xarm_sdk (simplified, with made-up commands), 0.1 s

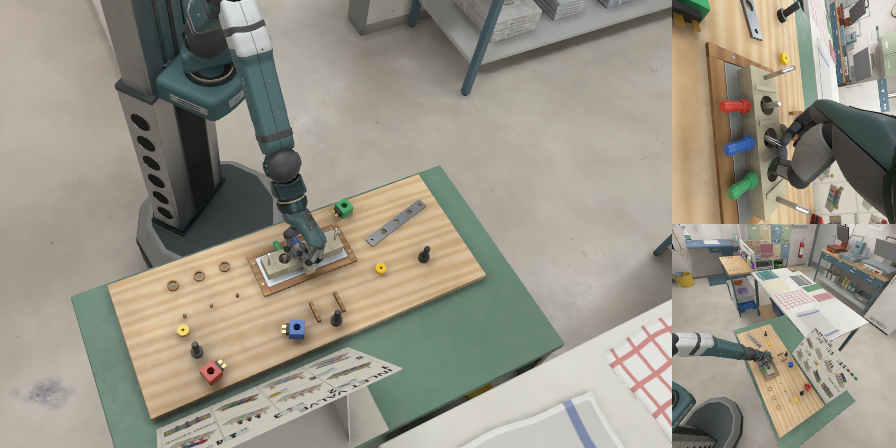R 513 -369 53, -12 -43 -90, 99 -9 -9, 0, tips 17 35 106, 19 54 108, 7 44 69. Base. Camera 791 -979 1264, -17 51 -84, 90 44 8
arm.set_servo_cartesian([513.4, -369.0, 52.6, -174.4, 25.8, 87.5])
arm.set_gripper_position(0)
arm.move_thumb(17.4, 34.7, 106.1)
arm.move_index(18.9, 53.7, 107.5)
arm.move_middle(6.8, 43.7, 68.5)
base.move(0.0, 0.0, 0.0)

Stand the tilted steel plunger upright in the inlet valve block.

arm.set_servo_cartesian([512.7, -366.1, 55.5, -174.4, 25.8, 87.5])
arm.move_thumb(17.4, 34.9, 105.1)
arm.move_index(19.0, 51.7, 106.5)
arm.move_middle(6.7, 43.7, 68.4)
